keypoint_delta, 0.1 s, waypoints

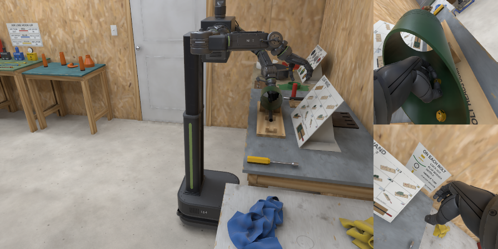R 480 344 1153, 20 98 -5, 95 -21 -23, 45, tips 12 11 105, 18 67 105, 3 68 105, -11 68 102, -23 70 92. L 523 655 1664, 0 100 1, -7 -1 100, 3, tips 13 -27 90, 17 -49 91, 6 -37 58, -8 -34 53, -18 -33 47. Base. Camera 1595, -1 43 90, 100 3 0

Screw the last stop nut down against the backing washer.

R500500501505498499496500501t500499500m500500500r500500500l500501500 L501500502500501492499501501t497493497i504505498m500500499r500500500l500500500 B499501500
